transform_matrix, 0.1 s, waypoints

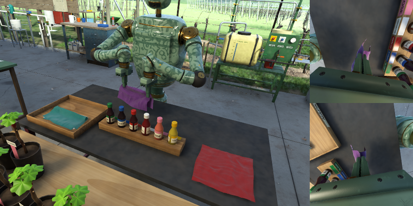R 351 -56 169, -1 1 -100, -100 8 1, 2. L 369 137 156, -1 0 -100, 100 -8 -1, 2. Base. Camera 1264 662 666, -78 -41 -48, -50 87 5
right matrix: -0.083 -0.997 -0.006 0.351 -0.997 0.083 0.006 -0.056 -0.005 0.007 -1.000 0.169; gripper: 0.002
left matrix: 0.082 0.997 -0.009 0.369 0.997 -0.082 0.000 0.137 -0.001 -0.009 -1.000 0.156; gripper: 0.002
base: 0.000 0.000 0.000

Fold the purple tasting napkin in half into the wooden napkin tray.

right matrix: -0.084 -0.996 -0.006 0.351 -0.996 0.084 0.004 -0.056 -0.004 0.006 -1.000 0.169; gripper: 0.000
left matrix: 0.082 0.997 -0.007 0.368 0.997 -0.082 0.002 0.137 0.002 -0.008 -1.000 0.156; gripper: 0.000
base: 0.003 -0.046 -0.018
